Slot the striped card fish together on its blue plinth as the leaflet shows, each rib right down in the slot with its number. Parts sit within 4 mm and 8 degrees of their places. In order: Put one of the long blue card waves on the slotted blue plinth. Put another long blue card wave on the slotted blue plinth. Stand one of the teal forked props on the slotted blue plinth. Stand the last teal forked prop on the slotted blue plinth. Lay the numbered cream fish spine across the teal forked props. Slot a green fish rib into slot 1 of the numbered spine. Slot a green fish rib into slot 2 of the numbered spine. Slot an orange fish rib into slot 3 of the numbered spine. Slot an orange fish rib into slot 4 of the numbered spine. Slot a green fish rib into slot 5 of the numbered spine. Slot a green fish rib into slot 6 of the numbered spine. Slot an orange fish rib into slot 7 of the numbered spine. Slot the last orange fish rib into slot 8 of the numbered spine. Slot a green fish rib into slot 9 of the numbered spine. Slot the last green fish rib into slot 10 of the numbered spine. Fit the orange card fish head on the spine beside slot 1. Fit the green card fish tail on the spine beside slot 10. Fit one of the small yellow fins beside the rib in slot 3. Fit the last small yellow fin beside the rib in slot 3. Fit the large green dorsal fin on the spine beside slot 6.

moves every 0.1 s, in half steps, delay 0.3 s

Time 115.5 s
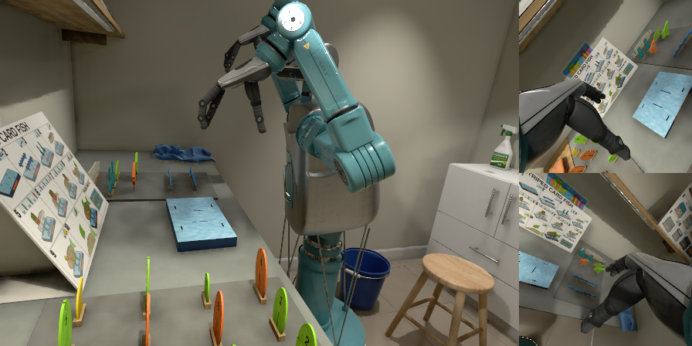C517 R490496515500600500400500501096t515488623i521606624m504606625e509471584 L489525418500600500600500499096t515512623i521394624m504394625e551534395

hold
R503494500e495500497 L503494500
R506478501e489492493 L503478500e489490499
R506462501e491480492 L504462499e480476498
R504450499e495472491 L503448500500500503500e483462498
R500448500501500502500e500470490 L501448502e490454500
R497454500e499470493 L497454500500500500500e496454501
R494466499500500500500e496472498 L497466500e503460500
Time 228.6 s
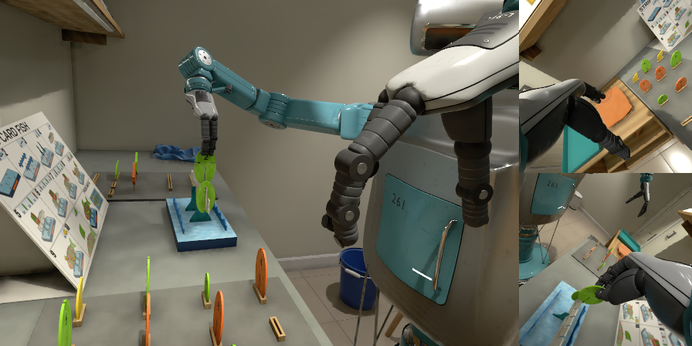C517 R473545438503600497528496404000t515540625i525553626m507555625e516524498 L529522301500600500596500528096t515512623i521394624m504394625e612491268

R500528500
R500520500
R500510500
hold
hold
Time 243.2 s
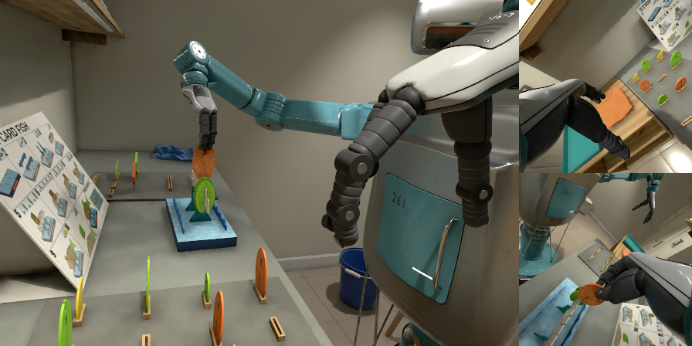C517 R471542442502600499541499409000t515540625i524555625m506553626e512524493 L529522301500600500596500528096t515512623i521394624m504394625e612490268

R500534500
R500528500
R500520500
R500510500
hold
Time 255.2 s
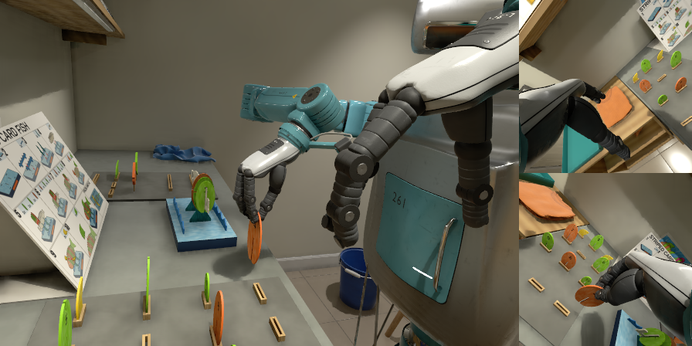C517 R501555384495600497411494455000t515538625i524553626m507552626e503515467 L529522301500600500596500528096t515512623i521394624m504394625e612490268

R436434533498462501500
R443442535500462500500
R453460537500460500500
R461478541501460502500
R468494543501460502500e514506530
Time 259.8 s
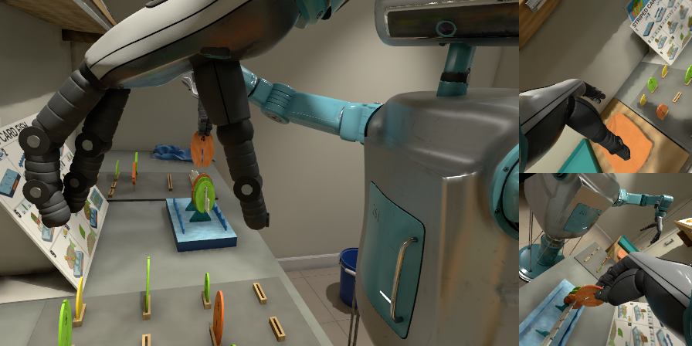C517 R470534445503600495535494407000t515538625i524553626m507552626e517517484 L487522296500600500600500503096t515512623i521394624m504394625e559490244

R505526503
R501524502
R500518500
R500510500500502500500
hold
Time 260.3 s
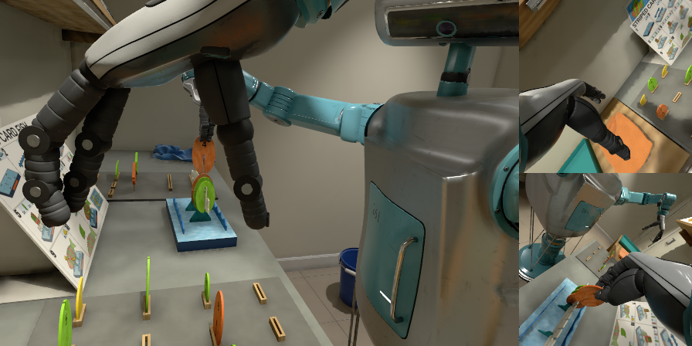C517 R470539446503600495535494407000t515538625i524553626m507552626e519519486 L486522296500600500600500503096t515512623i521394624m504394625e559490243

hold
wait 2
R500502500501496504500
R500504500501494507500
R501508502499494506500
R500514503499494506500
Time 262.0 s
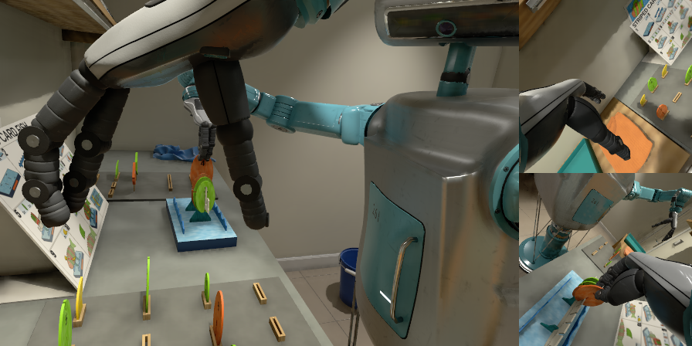C517 R470550446498600495539496408000t515538625i524553626m507552626e522525488 L486522296500600500600500503096t515512623i521394624m504394625e559490243

hold
R497502500500500497500
R493502498502500493500
R490502497503502490500
R490504497504502492500
R495506497
R498506497500500497500
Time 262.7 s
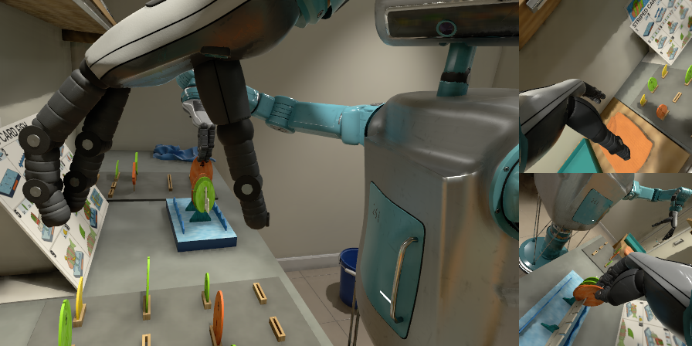C517 R469551446501600496539496408000t515538625i524553626m507552626e519525486 L486522296500600500600500503096t515512623i521394624m504394625e559490243

R500508497
R500508497
R502508499
R501508502
R501508502500500503500
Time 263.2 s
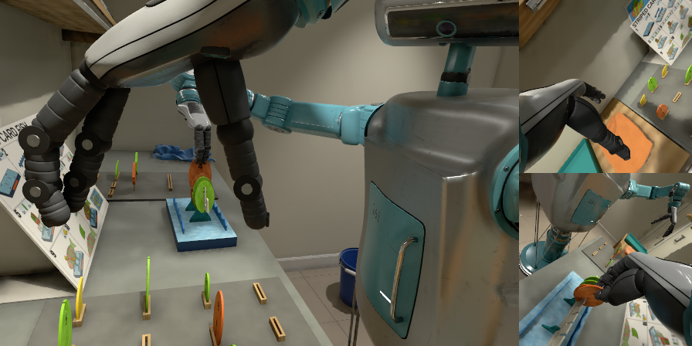C517 R468552445505600497538495408000t515538625i524553626m507552626e518525485 L486522296500600500600500503096t515512623i521394624m504394625e559490243

R504506502499500506500
R508504504496500508500
R509504505496500508500
R505502503498500507500
hold
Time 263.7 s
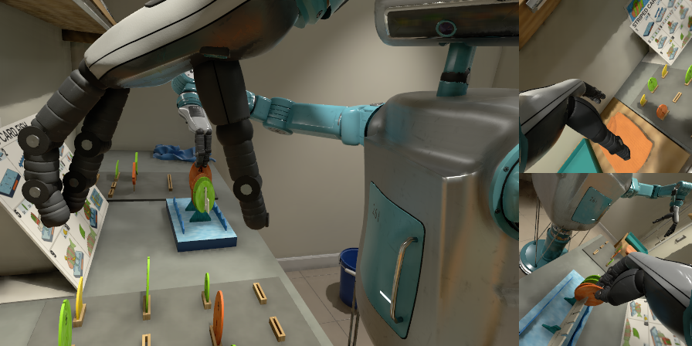C517 R469554446502600496538496408000t515538625i524553626m507552626e521526487 L486522296500600500600500503096t515512623i521394624m504394625e559490243

hold
hold
hold
R500488500
R500474500e497484500
R500476500
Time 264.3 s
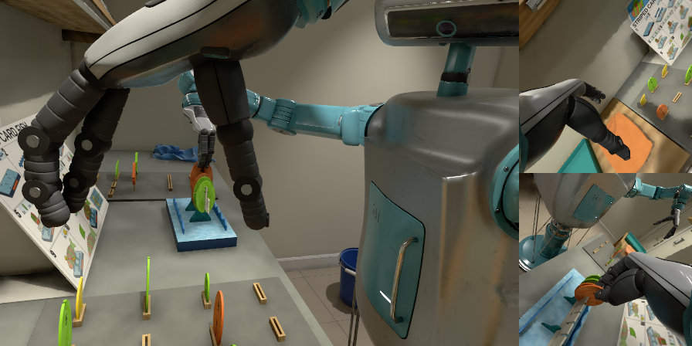C517 R470554446498600495538496408000t515538625i524553626m507552626e522527488 L486522296500600500600500503096t515512623i521394624m504394625e559490243

R500490500
hold
hold
hold
hold
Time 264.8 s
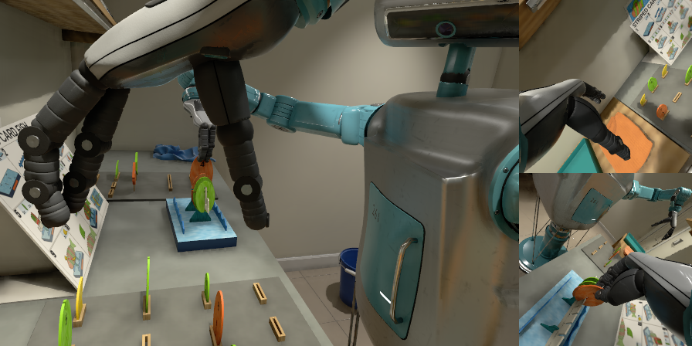C517 R470550446498600495538496408000t515538625i524553626m507552626e522524488 L486522296500600500600500503096t515512623i521394624m504394625e559490243

hold
R497500500502500499500
R493502498502500496500
R492504496502500493500
R493506498504500492500
R496506498
R499506498
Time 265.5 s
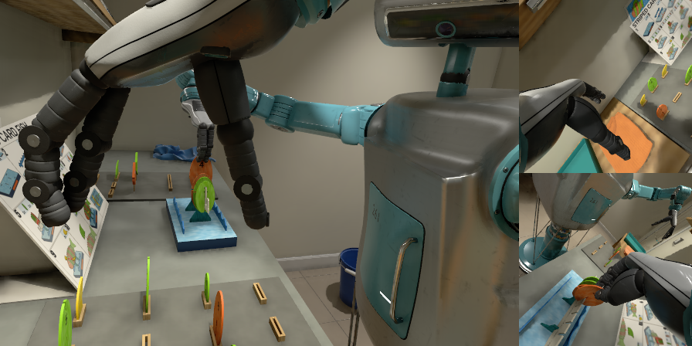C517 R469551446501600496538496408000t515538625i524553626m507552626e520524486 L486522296500600500600500503096t515512623i521394624m504394625e559490243

R502506499
R502508499
R502508499
R500508500
R501506502498500501500
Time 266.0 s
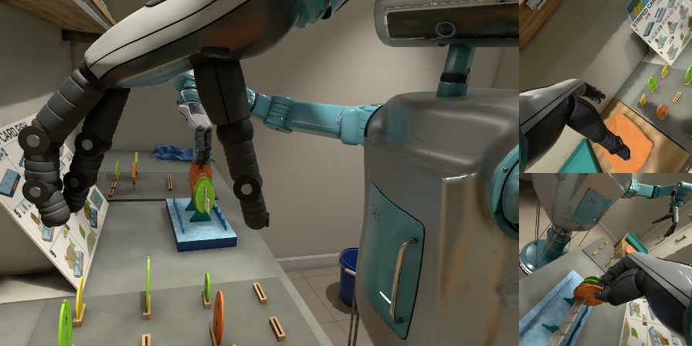C517 R469553445503600497538496408000t515538625i524553626m507552626e519525486 L486522296500600500600500503096t515512623i521394624m504394625e559490243

R502506503498500504500
R505506503498498507500
R507504502498498507500
R504504502498500504500
hold
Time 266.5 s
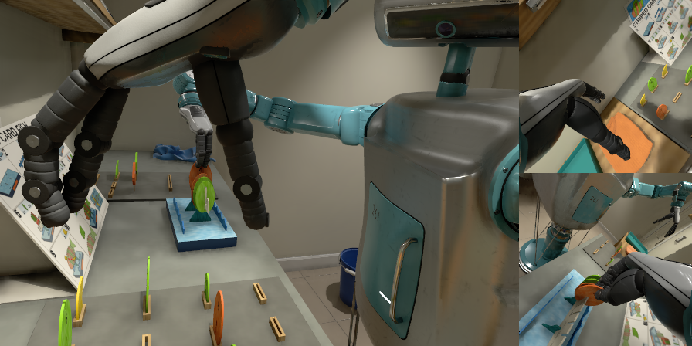C517 R469554446500600496539496408000t515538625i524553626m507552626e521526487 L486522296500600500600500503096t515512623i521394624m504394625e559490243

R500502500
hold
hold
R500488500
R500474500
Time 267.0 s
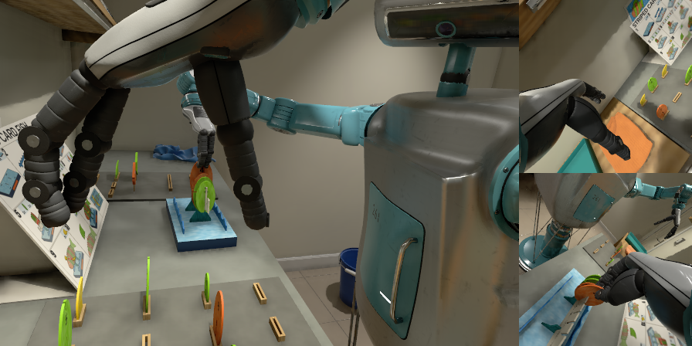C517 R470554446498600495539496408000t515538625i524553626m507552626e522526488 L486522296500600500600500503096t515512623i521394624m504394625e559490243

R499476498
hold
hold
hold
hold
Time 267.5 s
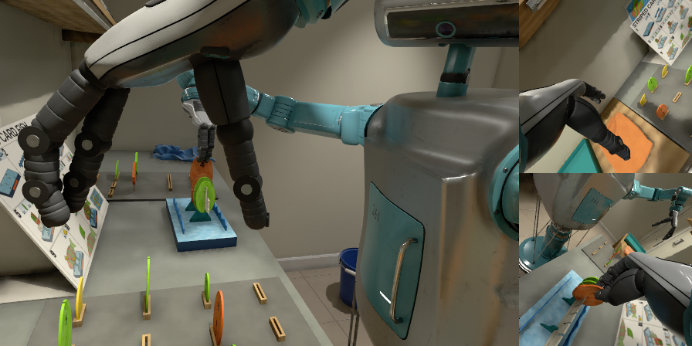C517 R470551446498600495539496408000t515538625i524553626m507552626e521525488 L486522296500600500600500503096t515512623i521394624m504394625e559490243

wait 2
R497502500502500499500
R494502499502500496500
R492502499504500492500
R490504497504500492500
R492504496505500493500
R496504498503500495500
R499506498
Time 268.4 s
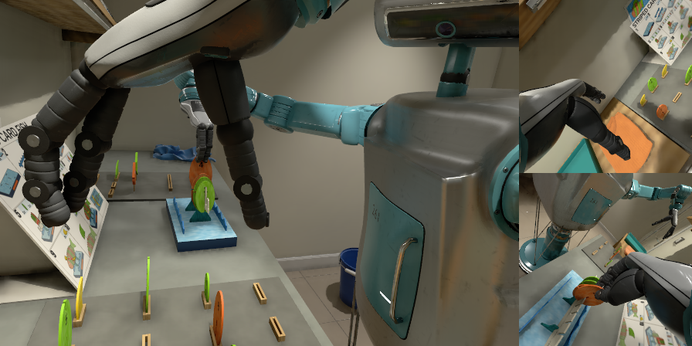C517 R468551446502600497539496408000t515538625i524553626m507552626e518524485 L486522296500600500600500503096t515512623i521394624m504394625e559490243

R500506497
R500506497
R500508497
R500508497
R502506499
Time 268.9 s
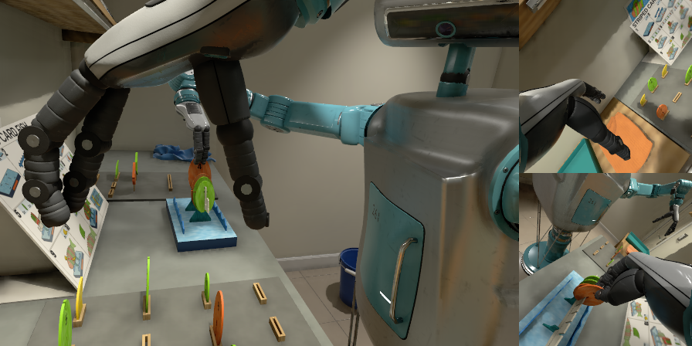C517 R468552445505600499538497408000t515538625i524553626m507552626e517525484 L486522296500600500600500503096t515512623i521394624m504394625e559490243

R501506502
R500508503498500501500
R502508503498500504500
R508506504496500508500
R511504504497500510500
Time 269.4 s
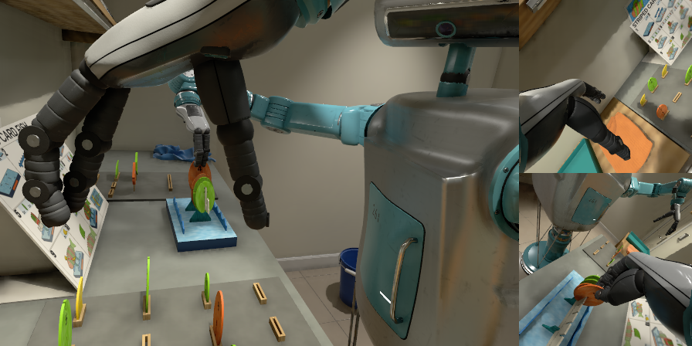C517 R468554445505600499538497408000t515538625i524553626m507552626e518525484 L486522296500600500600500503096t515512623i521394624m504394625e559490243

R508504504497500510500
R504502502498500507500
hold
hold
hold
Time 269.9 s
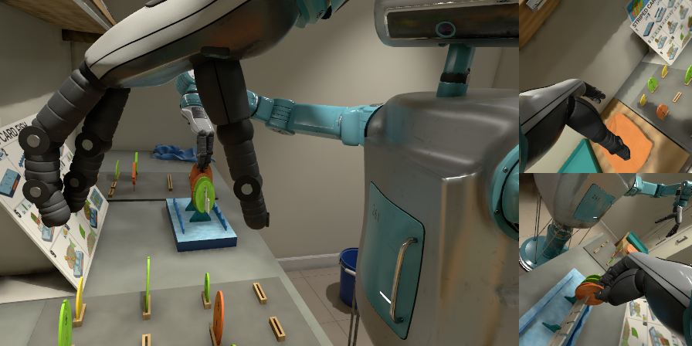C517 R470555446498600496538497408000t515538625i524553626m507552626e522526488 L486522296500600500600500503096t515512623i521394624m504394625e559490243

hold
R500486500
R500474500
R499478498500500503500
hold
R500498500500500500500
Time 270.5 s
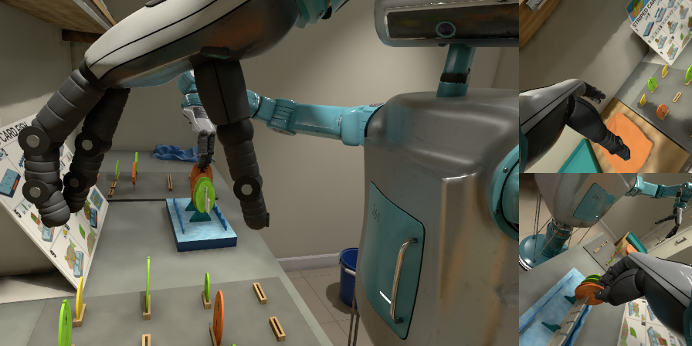C517 R470553446498600496538497408000t515538625i524553626m507552626e522526488 L486522296500600500600500503096t515512623i521394624m504394625e559490243

hold
R500500500
hold
hold
R503502500498500504500
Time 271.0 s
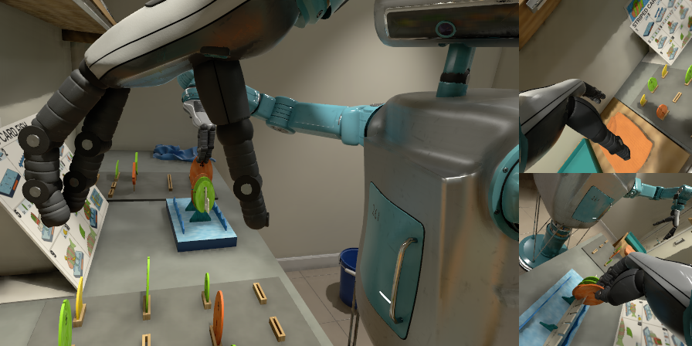C517 R470551446497600496539497408000t515538625i524553626m507552626e521525488 L486522296500600500600500503096t515512623i521394624m504394625e559490243

R506502501498500507500
R508504501496500508500e521498517
R506504501497502505500
R502504503
R500508503498500501500
R498508504
R500506503
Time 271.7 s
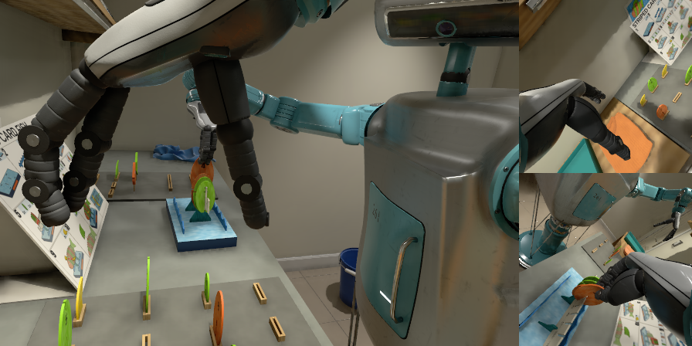C517 R471552446492599494538497408000t515538625i524553626m507552626e525525491 L486522296500600500600500503096t515512623i521394624m504394625e559490243

R500506503
R500508500
R499508498502500499500
R498506497502500496500
R495504497502500493500
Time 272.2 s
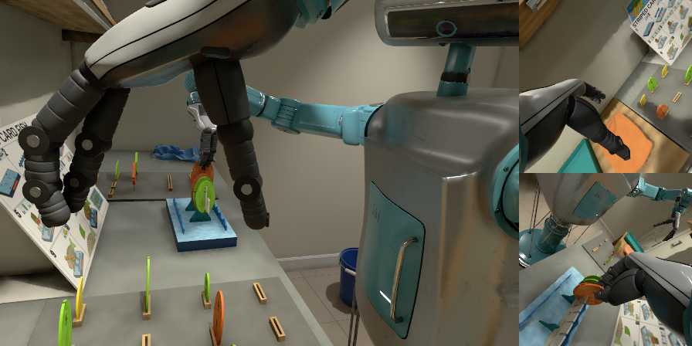C517 R470554446491599493538497408000t515538625i524553626m507552626e526526491 L486522296500600500600500503096t515512623i521394624m504394625e559490243

R492504496504500492500
hold
hold
hold
hold
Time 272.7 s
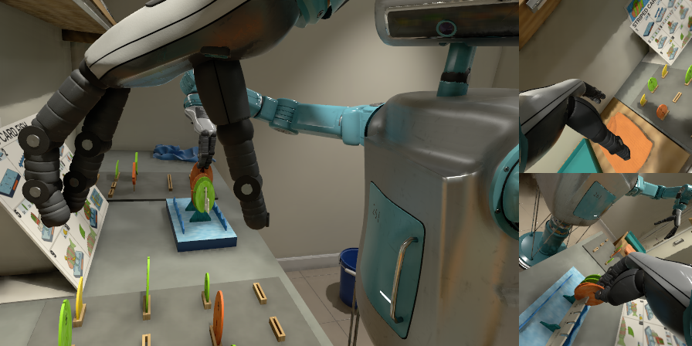C517 R470555446496600495538497408000t515538625i524553626m507552626e523526489 L486522296500600500600500503096t515512623i521394624m504394625e559490243

hold
R500488500
R500474500
R500476500
hold
hold
